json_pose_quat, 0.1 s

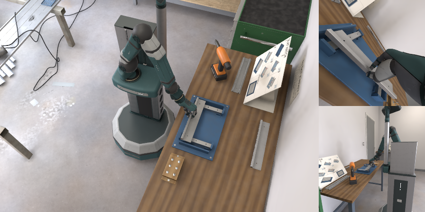R 175 432 75, 22 8 -97, 1 100 9, 0, tips 15 41 123, 16 62 124, 6 45 63. Base. Camera 1006 600 1542, -48 -21 -85, -35 93 -3
{"arm": {"position": [0.175, 0.432, 0.075], "rotation": [0.110, 0.012, 0.993, 0.042], "gripper": 0.000, "thumb": [0.015, 0.041, 0.123], "index": [0.016, 0.062, 0.124], "middle": [0.006, 0.045, 0.063]}, "base": [0.000, 0.000, 0.000]}

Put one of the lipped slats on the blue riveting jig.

{"arm": {"position": [0.175, 0.432, 0.067], "rotation": [0.110, 0.010, 0.993, 0.046], "thumb": [0.018, 0.060, 0.115], "index": [0.019, 0.042, 0.116]}}
